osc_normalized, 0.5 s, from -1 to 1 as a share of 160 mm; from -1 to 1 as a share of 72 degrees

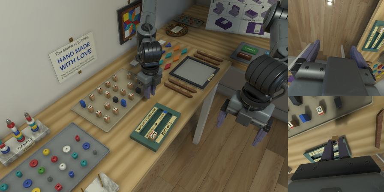R 249 -129 83, 0 -1 -100, -99 15 0, 19. L 330 240 216, 0 0 -100, 0 -100 0, 94. Base. Camera 778 247 725, -56 -43 -71, -60 80 -1

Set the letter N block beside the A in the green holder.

[0.376, 0.417, -0.001, 0.000, 0.000, 0.791, 0.77, 0.000, 0.000, 0.000, 0.000, 0.000, 0.000, -1.00, 0.000, 0.000, 0.000]
